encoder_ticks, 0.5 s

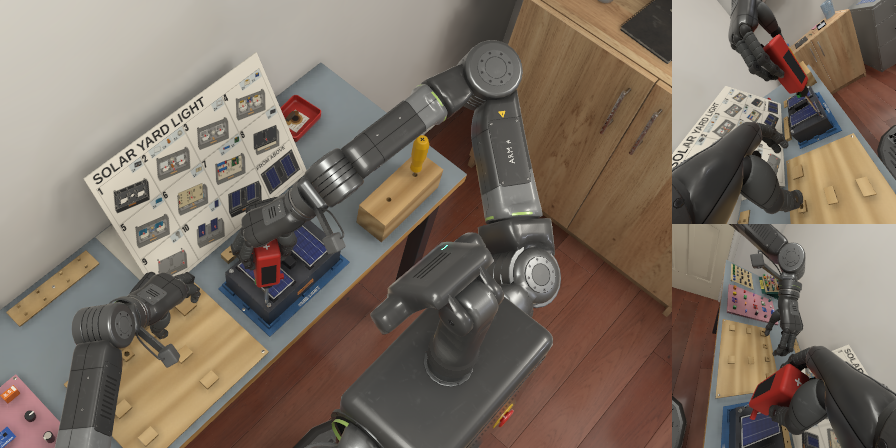R joints 121 37 -105 124 88 -46 39, 371 -4 1071, 1 5 -100, 57 82 4, 35, tips 15 20 124, 24 70 125, 7 70 125, -10 44 56, -22 42 50. L joints 85 59 -84 108 113 -53 -38, 433 150 986, 3 -14 -99, -20 97 -14, 64, tips 15 -8 124, 24 -86 125, 6 -86 125, -10 -40 66, -22 -39 60. Torso joints 299. Base. Camera -116 462 2347, 30 -41 -86, -73 -68 6
3423,2465,854,3459,3049,1529,2491,35,15,20,124,24,70,125,7,70,125,-10,44,56,-22,42,50,3019,2721,1092,3277,3329,1444,1614,64,15,-8,124,24,-86,125,6,-86,125,-10,-40,66,-22,-39,60,299,0,0,2048

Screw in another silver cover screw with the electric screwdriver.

3422,2472,852,3465,3046,1529,2491,20,20,68,103,21,44,116,5,46,114,-10,44,56,-21,41,51,3019,2721,1092,3276,3330,1444,1613,64,15,-8,124,24,-86,125,6,-87,125,-10,-40,66,-21,-39,60,299,0,0,2048
